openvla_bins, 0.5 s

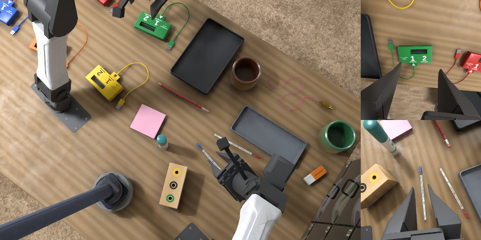R 89 100 939, -38 -21 90, 71 -69 13, 28. L -104 -305 993, 2 23 97, -77 -62 17, 75. Camera 1002, -1 -24 -97

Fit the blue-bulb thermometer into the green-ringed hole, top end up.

128 130 135 128 127 129 85 128 128 128 128 128 128 255
